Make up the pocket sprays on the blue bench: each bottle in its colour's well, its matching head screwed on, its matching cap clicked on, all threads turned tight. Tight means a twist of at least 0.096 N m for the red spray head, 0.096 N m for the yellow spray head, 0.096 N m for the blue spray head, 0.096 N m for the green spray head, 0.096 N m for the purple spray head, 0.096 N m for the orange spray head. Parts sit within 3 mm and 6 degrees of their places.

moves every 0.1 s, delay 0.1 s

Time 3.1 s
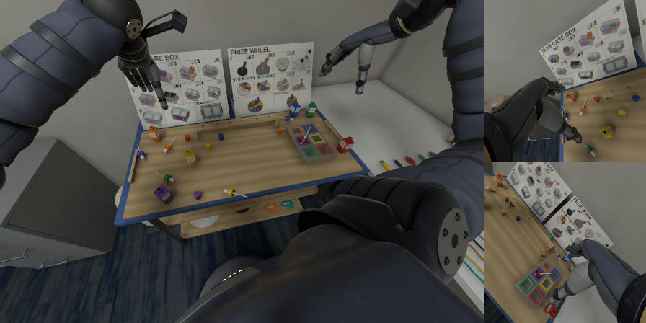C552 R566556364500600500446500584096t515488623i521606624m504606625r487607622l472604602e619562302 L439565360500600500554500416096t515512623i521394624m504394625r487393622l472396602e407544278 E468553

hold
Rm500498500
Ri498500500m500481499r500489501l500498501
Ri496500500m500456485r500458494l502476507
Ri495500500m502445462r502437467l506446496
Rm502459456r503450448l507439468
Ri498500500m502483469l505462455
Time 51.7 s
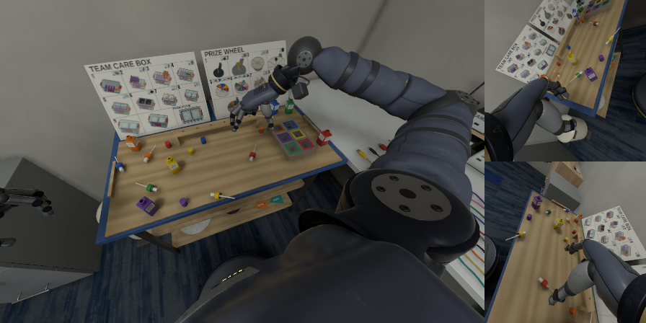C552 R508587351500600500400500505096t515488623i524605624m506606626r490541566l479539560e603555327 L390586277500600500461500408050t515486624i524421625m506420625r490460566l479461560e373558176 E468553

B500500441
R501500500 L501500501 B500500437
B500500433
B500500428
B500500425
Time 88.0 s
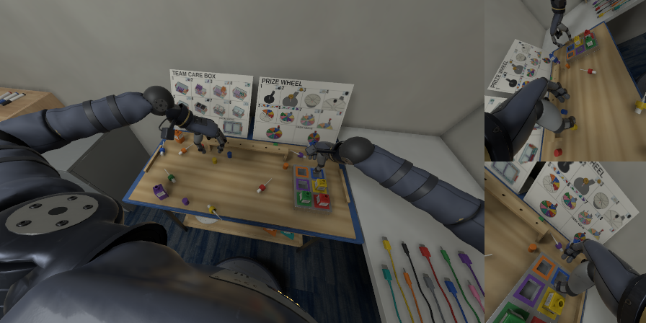C552 R571628350499600500507500600048t515515624i524578625m506578625r490540565l479539558e619578261 L472610348500600500402500479039t515480624i524426626m506426626r490460566l478461559e381560305 E523553

R520496552501496500500l500500501e480493528
R520496551501496500500
R518497548500496499500
R514502537500497499500
R509506526501498499500
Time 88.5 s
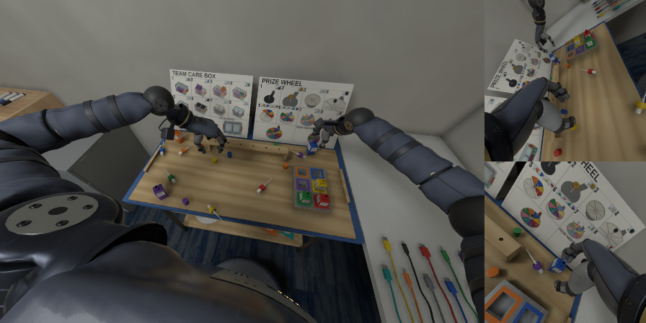C552 R581626377499600500499500600048t515515624i524578625m506578625r490540566l479539560e607573276 L472610348500600500402500479039t515480624i524426626m506426626r490460566l478461559e380560305 E523553

R505510513
R502510504
R501507500
R500503500
hold
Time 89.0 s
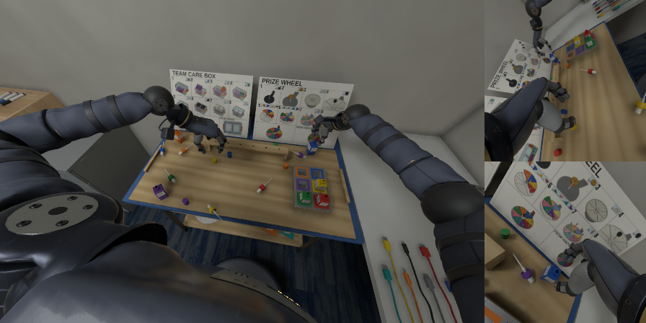C552 R584630384500600500497500600048t515515624i524578625m506578625r490540566l479539560e600575281 L472610348500600500402500479039t515480624i524426626m506426626r490460566l478461559e381560305 E523553

hold
hold
hold
R500509499
R500518499499499501500
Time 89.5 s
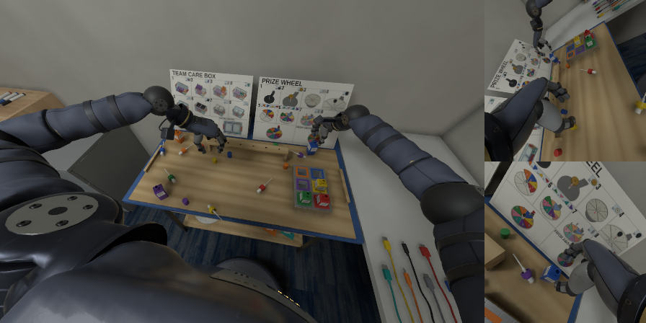C552 R584630384500600501497499600048t515515624i524578625m506578625r490540566l479539560e600575281 L472610348500600500402500479039t515480624i524426626m506426626r490460566l478461559e381560305 E523553

R500523500
R500522501500500500500
R499517500
R500510499t500504500i500496500m500496500
R501505499500499500500t500512500i500488500m500489500
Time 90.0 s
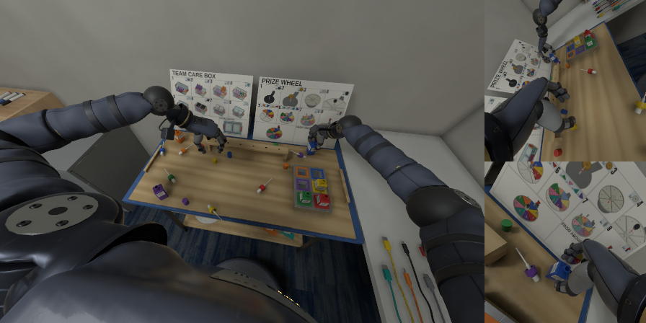C552 R583640384500600500497500600048t515515624i524578625m506578625r490540566l479539560e597579281 L472610348500600500402500479039t515480624i524426626m506426626r490460566l478461559e381560304 E523553

Rt501507499i500497499m500497499r500500499l500500499
Rt500501500i500498500m500498500r499500500l501500500
R500500500t500501500i500498500m500498500
Rt501512498i499491499m500492498r500500498l500500499
Rt502523494i499487497m500487496r500500497l500500497
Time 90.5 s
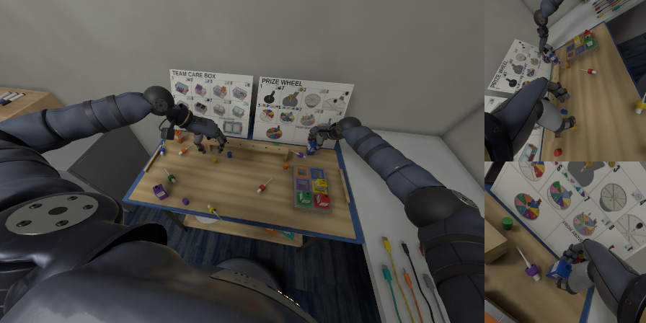C552 R584641383499600500496500600033t515523624i524570625m506571625r490540566l479539559e597580281 L472610348500600500402500479039t515480624i524426626m506426626r490460566l478461559e381560305 E523553

R500500500500501500500t500503500i500498500m500499500r501500500l500500501
Rt501513497i499494498m500494498r500501500l501500500
Rt502523493i499489497m500489496r500501498l500501498
Rt503527491i498487496m499487495r500500497l501500497
Rt503527491i498486497r500500497l501500498
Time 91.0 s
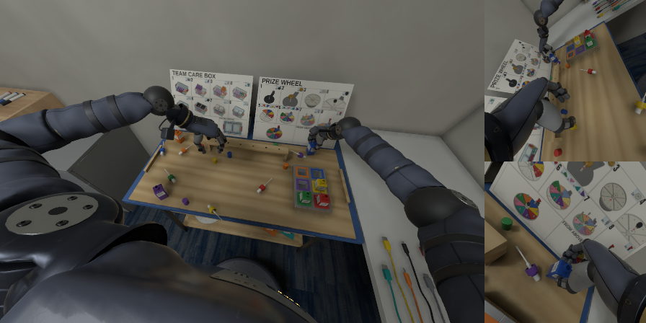C552 R584641384499600500496500600029t515525624i524569625m507569625r490541563l479540557e597580282 L472610348500600500402500479039t515480624i524426626m506426626r490460566l478461559e381560305 E523553

Rm499487495r500500497l501501498
R500498500m500487496l500500498
R500488499t502524492i499487496m500488496r500500497l500500498
R500478497t502522493m500489496l500500498e511488497
R500474486500502500500t501520494i499489497m500490497r500501497l500501498
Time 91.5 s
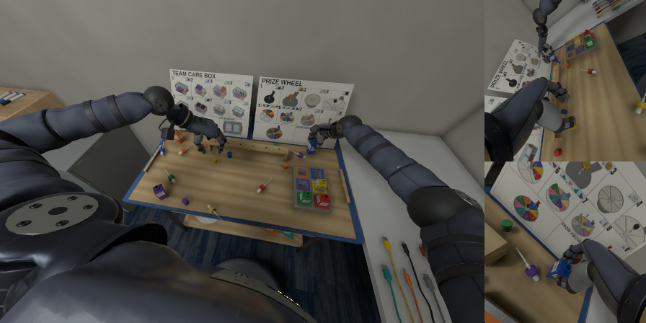C552 R584638383499600500497500600028t515525624i523569625m506569625r490540559l479540554e597579281 L472610348500600500402500479039t515480624i524426626m506426626r490460566l478461559e381560304 E523553

R498476472500504501500t501519495i499490498l500501498
R497482457500506501500m500491497
R495488447499508500500t501518495r499501499l500501499
R495492443499509500500t501517495i499491497e533498463
R495493446499508501500t502517496i499492498m499492497r500502499e527497466
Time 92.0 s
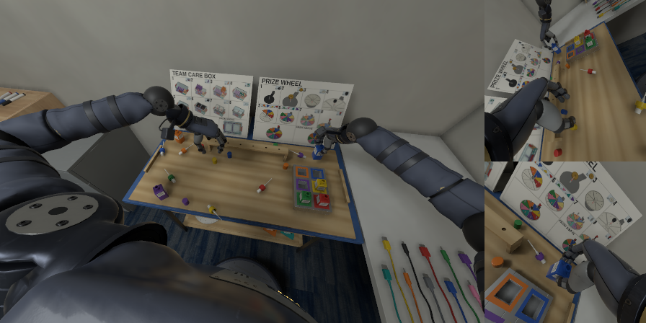C552 R582628364499600500507500600029t515525624i523569626m507569625r490542556l478542551e613576269 L472610348500600500402500479039t515480624i524426626m506426626r490460566l478461559e380560305 E523553

R496498457499506501500t502516496
R496504470499504500500t502519495i499491498m499491497
R498510484499502500500t502520494i499490497
R499511495499501500500
R500508500t502521494m500490497
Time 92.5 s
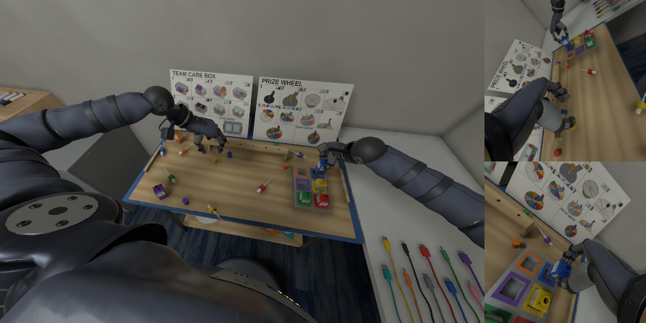C552 R581629347499600500515500599029t515525624i523568625m506569625r490543556l478542551e622577256 L472610348500600500402500479039t515480624i524426626m506426626r490460566l478461559e381560305 E523553

Rt502522494i499489498
Rt502523493i499489497m500489496
hold
R500500500t502521494
hold
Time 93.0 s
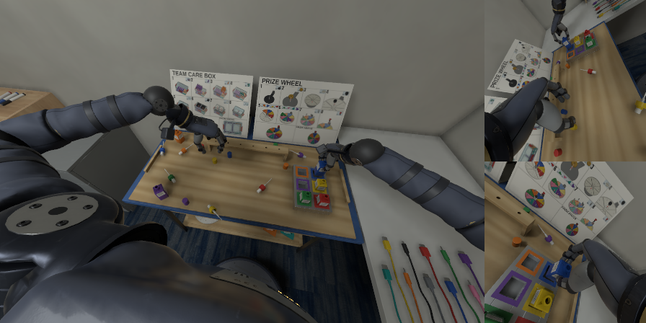C552 R580631347499600500515501599028t515525624i524568625m506569625r490543556l478542551e622577256 L472610348500600500402500479039t515480624i524426626m506426626r490460566l478461559e381560305 E523553

Rt502520495i499490498m499490497
hold
R500501499
R500505500501500500500
R499511500501500499500t501518495i499491497m500492497
R499515500t501517496i499492498
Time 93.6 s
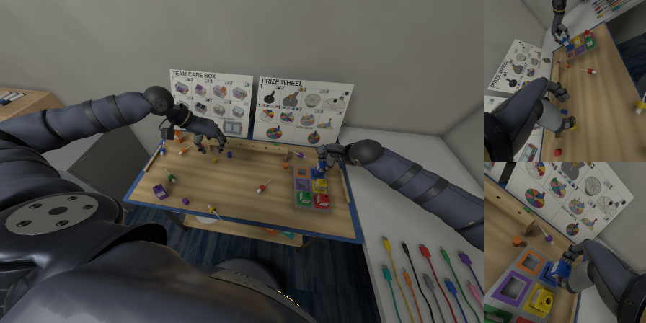C552 R580632347499600500515500599029t515525624i524569625m506569625r490543556l478542551e622578256 L472610348500600500402500479039t515480624i524426626m506426626r490460566l478461559e381560305 E523553

R499517500t501516496
R500515500
R500512499501500500500
R500507499t501517496
R500503500
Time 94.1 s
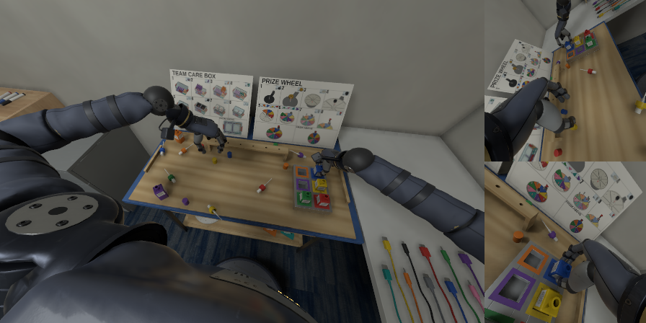C552 R580639347500600501515499599029t515525624i524569625m506569625r490543556l478542551e621582255 L472610348500600500402500479039t515480624i524426626m506426626r490460566l478461559e381560305 E523553

hold
hold
R500500500t501513497i499494499m500494498 L492502508500496500500t500504500i500497500m500497500
Rt500504499i500498499m500498499 L484505517500492500500t500505500i500496500m500496500
R500500499500501500500t500499500i500501500m500501500 L476507525500489500500
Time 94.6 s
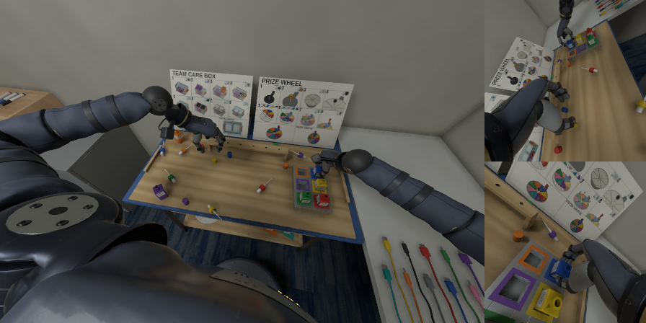C552 R580640348500600501515499599029t515525624i523569625m506569625r490543556l478542551e620582255 L470610351500600500403500475042t515482624i524424626m506424626r490460566l478461559e380559304 E523553

R500498500t500498500i500502500m500502500 L470509531500487500500
R500489500500500500500t500497500i500503500m500503500 L465510536500485500500
R501479498500498500500t500497500i500503500m500503500e506487499 L463511538500484500500
R504472490500495500500r500499501l500500501e512482491 L462511538500483500500
R508472480500492500500r500499502l500500503e516482481 L462511538500483500500
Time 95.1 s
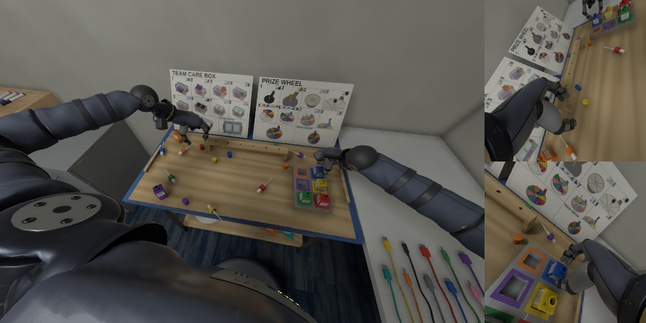C552 R580634347500600501514499599037t514521624i524573625m506573625r490543556l478542551e622580255 L453615368500600499413500451048t515485624i524422626m506422626r490460566l478461559e378557301 E523553

R513475467500488500500i500501500r500498506l501498505e521482466 L463510539501483500500
R517479456500484500500r500499504l500499503 L463510539501483500500
R519482451499481500500r500497504l501498504 L463511538500483501500
R520482451499481501500r500498503 L463511538500483501500
R519481452499481501500r500499503l501499503 L464511538501484501500
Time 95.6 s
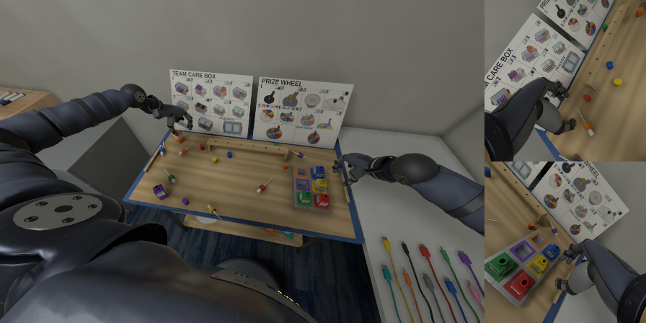C552 R588622326500600501488499599039t514520624i524574625m506573625r491540562l479540557e632570236 L432622389500600499432499427048t515485624i524422626m506422626r490460566l478461559e379559303 E523553

R518481453499481500500l500500502 L465511536501485500500
R518482454499481500500r500500502 L473512528501488500500
R518484455499482501500r500500502l500500501 L483513519501491501500
R516486462499485501500 L492512510
R513489470500488500500r500501501 L498510504
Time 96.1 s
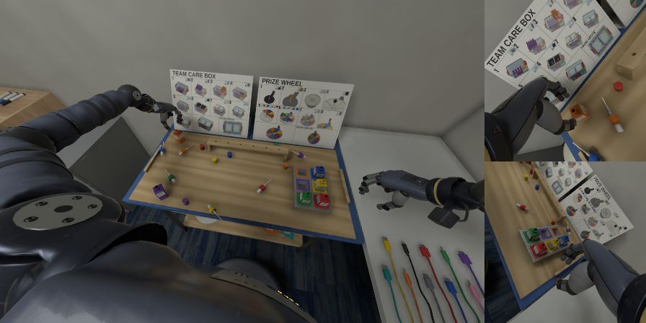C552 R598613302500600500456500590039t514520624i524574625m506573625r491539566l479539559e636560208 L418628404500600500450500414048t515485624i524422626m506422626r490460566l478461559e384565308 E523553

R508492479500492500500 L500507501500500500500
R505495487499495500500
R503498494
hold
hold
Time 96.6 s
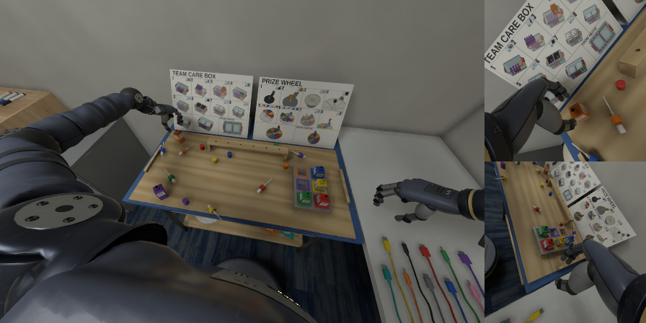C552 R601610294500600500447500585039t514520624i524574625m506573625r491540566l479539560e634556198 L418630404500600500450500413048t515485624i524422626m506422626r490460566l478461559e385567309 E523553

hold
hold
L500509499500499500500
L500518499
L501522499e503504503
L500521500
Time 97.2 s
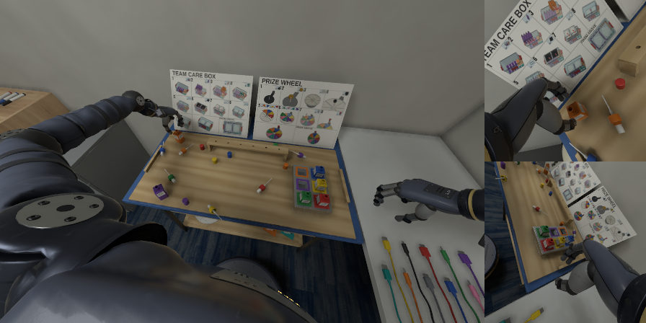C552 R601610294500600500447500585039t514520624i524574625m506573625r491540566l479539560e634556198 L418634404500600500451500413048t515485624i524422626m506422626r490460566l478461559e385568310 E523553

L500515500
L500510500t500494500i500505500m500505500
L500504500501499500500i500511500m500511500
L500502500t500494500i500506500m500507500
Lt500496500i500506500m500506500
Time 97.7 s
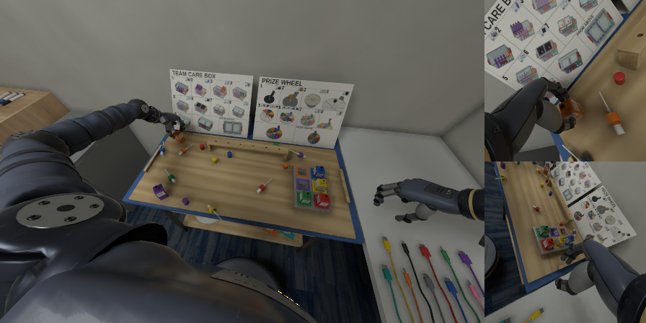C552 R601610294500600500447500585039t514520624i524574625m506573625r491540566l479539560e634556198 L418641404500600500451500413039t515480624i524427626m506427626r490460566l478461559e387570310 E523553

Lt500496500
Lt500501500i500502500m500501500
Lt501490498i499505499m500505498r500500499l501500499
Lt502480495i499510497m499510496r500500497l501500497
L500500500500501500500t502475492i498512496m499511495
Lt502478493m499510496r500500497
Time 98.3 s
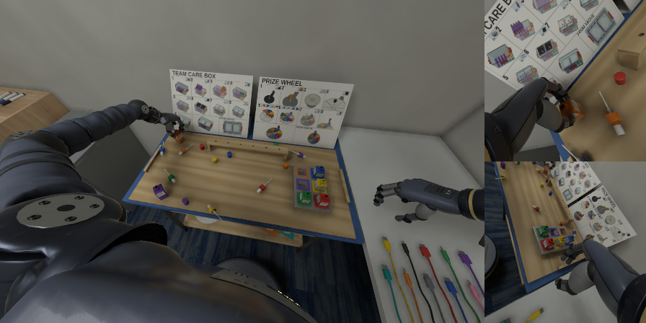C552 R601610294500600500447500585039t514520624i524574625m506573625r491540566l479539560e634556198 L418641404500600500452500413029t515477624i524432626m506432625r490460565l479460558e386570310 E523553

Lt502477494i499512497m500511497r500500497l501500498
Ll501499498
Lm500511496r500500497l500500498
Lt501479494i498511497l500500498
Lt501482496i498509498m499509497r500499497l500500498
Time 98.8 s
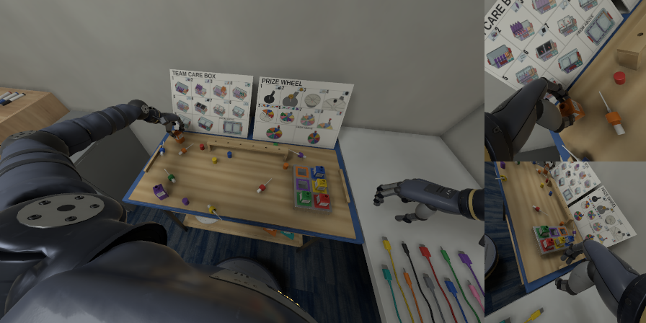C552 R601610294500600500447500585039t514520624i524574625m506573625r491540566l479539560e634556198 L418641404500600500451500413028t515476624i524433625m506433625r490460560l479460555e387570310 E523553

Lt501485496i499508498m500507497l500499498
L500492500t501486497m500507498r500499498l500499498
L500480499t500487497i499507498m500506498r500499498
L504467498l500499499
L510458496500499500500r499499499
